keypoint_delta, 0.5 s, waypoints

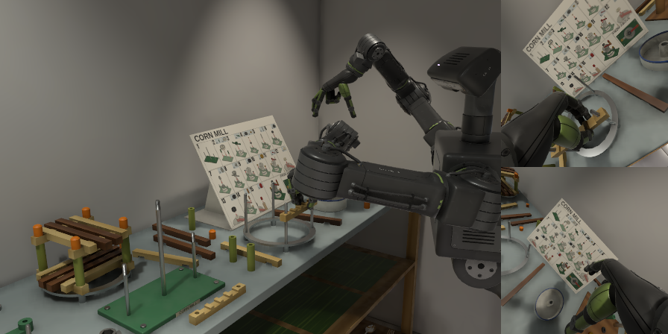R 252 241 1504, 1 100 0, -92 1 38, 96, tips 15 -12 123, 23 106 124, 6 106 125, -10 40 67, -21 39 60. L 138 441 1253, -5 100 -4, 76 1 -65, 14, tips 15 -32 125, 24 -62 125, 6 -60 126, -10 -43 56, -22 -42 50. Base. Camera 545, -1 26 97, 100 2 0

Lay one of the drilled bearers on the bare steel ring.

R500500500500500500500500500t500500500i500500500m500500500r500500500l500500500 L501559499488500509509500492t501489497i499504499m500507498r500500500l501501501 B500500500
